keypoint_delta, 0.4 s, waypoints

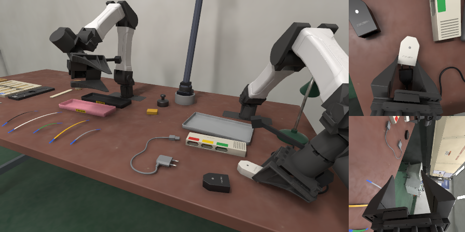R -217 168 626, 58 37 -73, 30 -93 -22, 67. L 226 321 376, -31 91 26, 64 0 77, 39. Camera 1135, 2 42 91, 100 -4 0

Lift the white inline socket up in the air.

R519506468506494498530500531 L492500507495500492507500507
